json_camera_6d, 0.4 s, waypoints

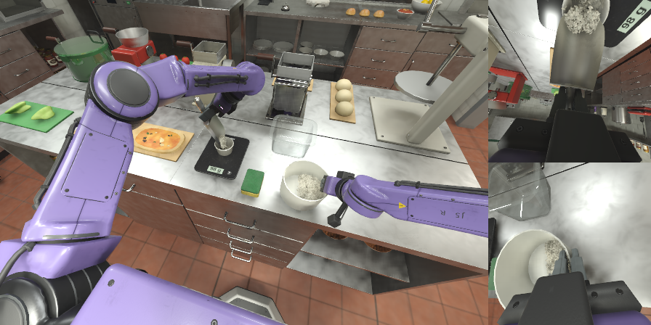R 267 70 630, 0 -1 100, 97 25 0, 11. L -135 -164 676, -71 34 62, -18 77 -62, 17. Camera 614, 0 -62 -78
{"right": {"position": [0.267, 0.070, 0.630], "rotation": [0.253, -0.967, -0.010, 0.967, 0.253, 0.002], "gripper": 0.011}, "left": {"position": [-0.135, -0.164, 0.676], "rotation": [0.685, 0.545, 0.483, -0.175, 0.767, -0.617], "gripper": 0.017}}

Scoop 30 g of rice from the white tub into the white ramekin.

{"right": {"position": [0.267, 0.076, 0.637], "rotation": [0.159, -0.987, -0.005, 0.980, 0.159, -0.118], "gripper": 0.000}, "left": {"position": [-0.116, -0.166, 0.668], "rotation": [0.581, 0.594, 0.556, -0.189, 0.763, -0.618], "gripper": 0.000}}
